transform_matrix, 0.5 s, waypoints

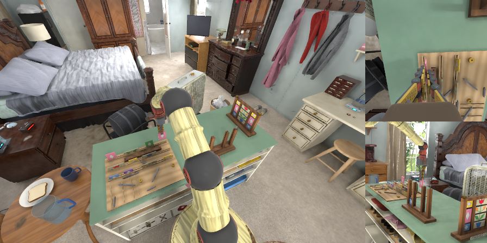R 698 -183 159, 1 -1 -100, -97 25 -1, 3. Base. Camera 46 138 949, 56 -45 -69, -63 -78 0
matrix: -0.255 -0.967 0.014 0.698 -0.967 0.255 -0.005 -0.183 0.002 -0.015 -1.000 0.159; gripper: 0.003
base: 0.000 0.000 0.000

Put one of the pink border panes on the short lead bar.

matrix: -0.254 -0.967 -0.018 0.559 -0.965 0.255 -0.066 -0.271 0.068 0.000 -0.998 0.272; gripper: 0.000
